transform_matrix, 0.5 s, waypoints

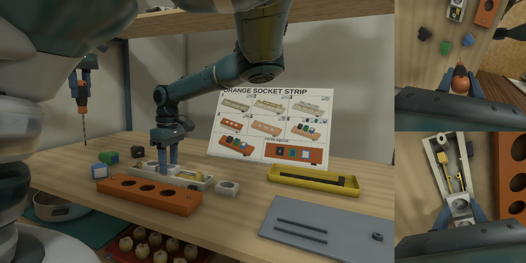R 491 6 36, -1 -1 -100, -98 21 0, 45. L 478 281 246, 0 -2 -100, -99 15 0, 33. Base. Camera -140 -244 281, 95 25 -20, 25 -97 1
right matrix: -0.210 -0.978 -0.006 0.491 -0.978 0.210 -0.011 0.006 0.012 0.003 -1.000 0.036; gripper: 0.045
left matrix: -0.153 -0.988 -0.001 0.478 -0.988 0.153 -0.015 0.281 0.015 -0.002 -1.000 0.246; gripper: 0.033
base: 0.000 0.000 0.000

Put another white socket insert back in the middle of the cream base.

right matrix: -0.211 -0.978 -0.004 0.491 -0.977 0.211 -0.013 0.006 0.013 0.001 -1.000 0.034; gripper: 0.062
left matrix: -0.153 -0.988 -0.001 0.478 -0.988 0.153 -0.016 0.281 0.015 -0.001 -1.000 0.245; gripper: 0.000
